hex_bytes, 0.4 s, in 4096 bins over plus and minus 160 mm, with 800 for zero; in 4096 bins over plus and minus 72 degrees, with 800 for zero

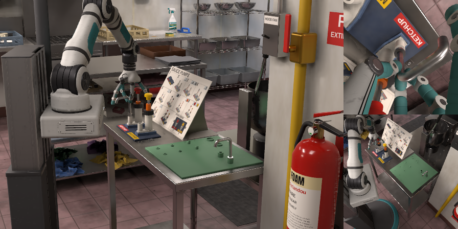R -203 610 2318, -2 100 -1, -34 0 94, 6, tips 0 -11 146, 89 -29 145, 7 9 146, -6 8 146, -89 -29 145. Base. Camera 756, 0 28 96, 100 0 0

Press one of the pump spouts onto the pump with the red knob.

8018048C7800800800F6E8008137EF8008008008047EF7EF7FF7F57F3800800800800800800
